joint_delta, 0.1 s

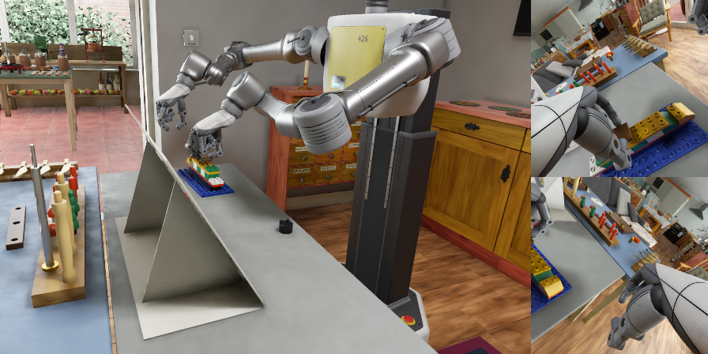R joints 22 81 -37 131 46 -56 51, 549 -380 114, 0 0 -100, 98 20 0, 15, tips 16 29 122, 18 72 123, 7 47 80, -11 44 71. L joints 64 17 -80 112 25 -94 102, 539 -142 78, 2 -8 -100, -100 6 -2, 13, tips 16 -31 123, 19 -71 124, 7 -48 68, -11 -47 61. Torso joints 669. Base. Camera 985 863 414, -52 -79 -33, -85 53 5

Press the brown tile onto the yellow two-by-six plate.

R500500500500500500500499t500501500i500500500m500500500r500500500 L484492498498478481535487t502483494i502517492m500500501r500500500 B500500500
